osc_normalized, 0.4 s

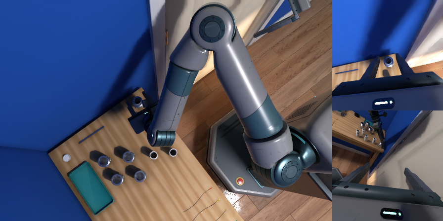R 482 -9 289, 30 77 -56, 91 -7 40, 128. L 522 437 98, 70 -7 -71, -9 -100 0, 60. Camera 267 497 1051, 16 -13 -98, -60 -80 0

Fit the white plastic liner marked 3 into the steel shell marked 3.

[0.000, 0.000, 0.000, 0.000, 0.000, 0.000, -1.00, -0.257, 0.023, 0.303, 0.004, -0.001, 0.002, -0.17]
